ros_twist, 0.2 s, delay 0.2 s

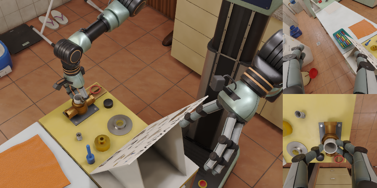R 436 -388 93, 0 0 -100, -14 -99 0, 29, tips 0 -23 145, 12 22 146, -12 23 147. L 590 152 485, 70 -28 -66, -60 -72 -34, 126, tips 0 75 145, 12 -74 147, -12 -74 147. Base. Camera 938 245 1036, -53 -36 -77, -57 82 1

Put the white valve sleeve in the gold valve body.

right_twist: {linear: {x: 0.024, y: 0.036, z: 0.072}, angular: {x: 0.01, y: -0.22, z: 0.04}}
right_gripper: {position: 0.038}
right_thumb: {thumb_x: 0.000, thumb_y: -0.018, thumb_z: 0.001}
right_index: {index_x: 0.000, index_y: 0.016, index_z: 0.000}
right_middle: {middle_x: 0.000, middle_y: 0.017, middle_z: 0.001}
left_twist: {linear: {x: 0.000, y: 0.000, z: 0.000}, angular: {x: 0.00, y: 0.00, z: 0.00}}
left_gripper: {position: 0.126}
left_thumb: {thumb_x: 0.000, thumb_y: 0.000, thumb_z: 0.000}
left_index: {index_x: 0.000, index_y: 0.000, index_z: 0.000}
left_middle: {middle_x: 0.000, middle_y: 0.000, middle_z: 0.000}
cmd_vel: {linear: {x: 0.000, y: 0.000}, angular: {z: 0.00}}
